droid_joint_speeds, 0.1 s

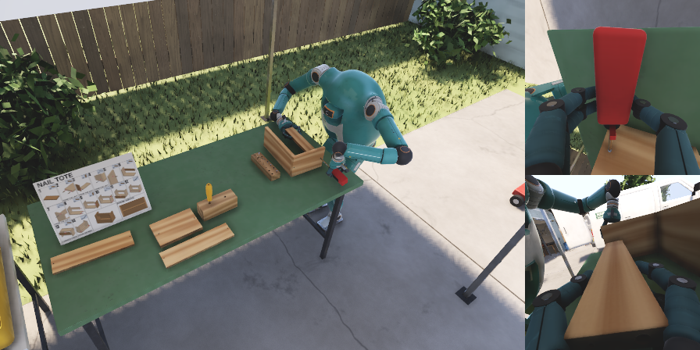R joints 18 53 -25 115 137 -48 3, 335 -79 68, 3 100 -1, 98 -4 -18, 40, tips 0 -32 145, 12 38 146, -12 12 141. L joints 49 84 -31 120 102 -92 -133, 341 301 69, -28 -17 -94, 96 -3 -28, 35, tips 0 27 145, 12 -25 145, -12 -25 145. Torso joints 423. Base. Camera 1496 1255 1359, -42 -60 -68, -84 53 5

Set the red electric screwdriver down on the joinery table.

[0.00, 0.00, 0.00, 0.00, 0.00, 0.00, 0.00, 0.80, 0.000, 0.000, 0.000, 0.000, 0.000, 0.000, 0.000, 0.000, 0.000, -0.06, 0.09, 0.02, -0.08, 0.01, -0.02, -0.11, 0.84, 0.000, 0.000, 0.000, 0.000, 0.000, 0.000, 0.000, 0.000, 0.000, 0.000, 0.000, 0.000, 0.00]
